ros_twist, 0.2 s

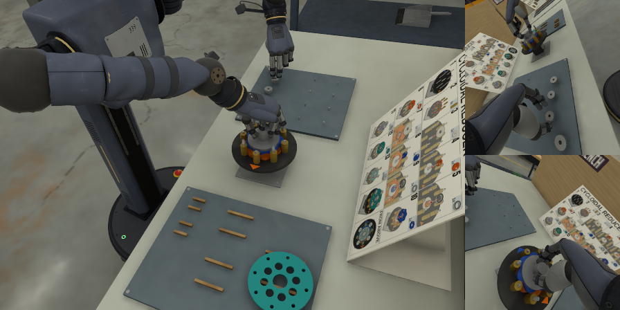R 523 -28 110, 0 3 -100, 76 65 2, 21, tips 16 28 125, 24 63 125, 7 64 126, -10 43 56, -22 42 51. L 391 294 44, 0 0 -100, -58 82 0, 30, tips 15 -25 124, 24 -69 125, 6 -69 125, -10 -40 66, -21 -39 60. Base. Camera 830 -571 707, -41 55 -73, 85 51 -9

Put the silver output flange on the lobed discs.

right_twist: {linear: {x: 0.000, y: 0.000, z: 0.000}, angular: {x: 0.00, y: 0.00, z: 0.00}}
right_gripper: {position: 0.026}
right_thumb: {thumb_x: -0.001, thumb_y: -0.017, thumb_z: 0.002}
right_index: {index_x: 0.001, index_y: 0.020, index_z: 0.002}
right_middle: {middle_x: 0.000, middle_y: 0.020, middle_z: 0.002}
right_ring: {ring_x: 0.000, ring_y: 0.000, ring_z: 0.000}
right_little: {little_x: 0.000, little_y: 0.000, little_z: 0.000}
left_twist: {linear: {x: 0.000, y: 0.000, z: 0.000}, angular: {x: 0.00, y: 0.00, z: 0.00}}
left_gripper: {position: 0.030}
left_thumb: {thumb_x: 0.000, thumb_y: 0.000, thumb_z: 0.000}
left_index: {index_x: 0.000, index_y: 0.000, index_z: 0.000}
left_middle: {middle_x: 0.000, middle_y: 0.000, middle_z: 0.000}
left_ring: {ring_x: 0.000, ring_y: 0.000, ring_z: 0.000}
left_little: {little_x: 0.000, little_y: 0.000, little_z: 0.000}
cmd_vel: {linear: {x: 0.000, y: 0.000}, angular: {z: 0.00}}
